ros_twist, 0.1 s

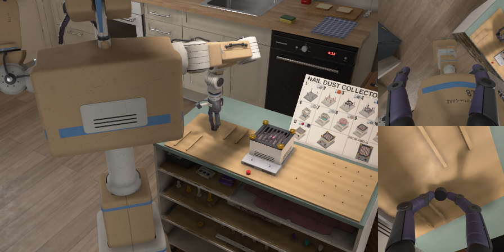R 328 -436 62, 0 0 -100, 99 11 0, 22, tips 0 -21 146, 0 18 146. L 276 72 559, 0 0 -100, 0 -100 0, 126, tips 0 75 146, 0 -74 147. Base. Camera -1206 6 1148, 81 -17 -56, -22 -98 -2

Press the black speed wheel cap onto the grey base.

right_twist: {linear: {x: -0.179, y: -0.100, z: 0.107}, angular: {x: 0.01, y: 0.07, z: 0.40}}
right_gripper: {position: 0.007}
right_thumb: {thumb_x: 0.000, thumb_y: 0.000, thumb_z: 0.000}
right_index: {index_x: 0.000, index_y: 0.000, index_z: 0.000}
left_twist: {linear: {x: -0.006, y: -0.004, z: 0.001}, angular: {x: 0.00, y: 0.00, z: 0.00}}
left_gripper: {position: 0.126}
left_thumb: {thumb_x: 0.000, thumb_y: 0.000, thumb_z: 0.000}
left_index: {index_x: 0.000, index_y: 0.000, index_z: 0.000}
cmd_vel: {linear: {x: 0.000, y: 0.000}, angular: {z: 0.00}}
